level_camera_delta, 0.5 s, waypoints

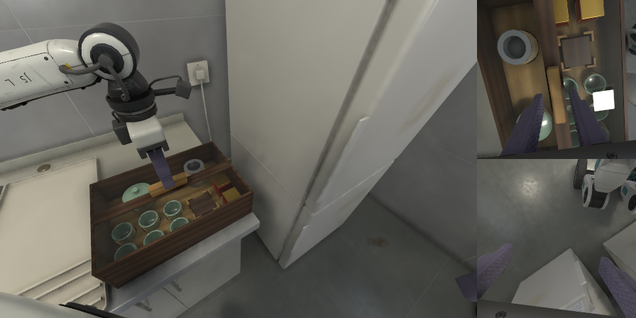R 358 272 37, 0 100 0, -97 0 24, 128. L -172 326 283, 0 100 0, 52 0 -85, 38. Base. Camera 1272, 0 69 72, 100 0 0

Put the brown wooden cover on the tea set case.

L500461500500500500500 B500500500
